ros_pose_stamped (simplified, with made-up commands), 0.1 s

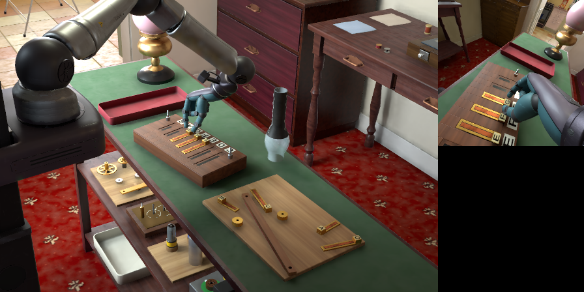R 525 189 69, -36 -5 -93, -9 100 -2, 11, tips 17 28 124, 18 63 126, 6 45 63, -10 43 56, -22 42 51. Base. Camera -311 -1161 940, 49 71 -51, 83 -56 2
pose: {position: {x: 0.5247, y: 0.1887, z: 0.0689}, orientation: {x: 0.042, y: -0.982, z: 0.016, w: 0.183}}
gripper: {position: 0.0110}
thumb: {thumb_x: 0.0168, thumb_y: 0.0279, thumb_z: 0.1242}
index: {index_x: 0.0176, index_y: 0.0627, index_z: 0.1255}
middle: {middle_x: 0.0064, middle_y: 0.0450, middle_z: 0.0625}
ring: {ring_x: -0.0099, ring_y: 0.0430, ring_z: 0.0561}
little: {little_x: -0.0219, little_y: 0.0419, little_z: 0.0507}
base: {forward: 0.0000, left: 0.0000, turn_left: 0.000}

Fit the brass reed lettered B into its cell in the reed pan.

pose: {position: {x: 0.5135, y: 0.1524, z: 0.0915}, orientation: {x: -0.043, y: -0.979, z: 0.000, w: 0.198}}
gripper: {position: 0.0105}
thumb: {thumb_x: 0.0164, thumb_y: 0.0283, thumb_z: 0.1242}
index: {index_x: 0.0161, index_y: 0.0649, index_z: 0.1254}
middle: {middle_x: 0.0064, middle_y: 0.0440, middle_z: 0.0681}
ring: {ring_x: -0.0099, ring_y: 0.0405, ring_z: 0.0597}
little: {little_x: -0.0220, little_y: 0.0404, little_z: 0.0542}
base: {forward: -0.0001, left: 0.0001, turn_left: 0.000}
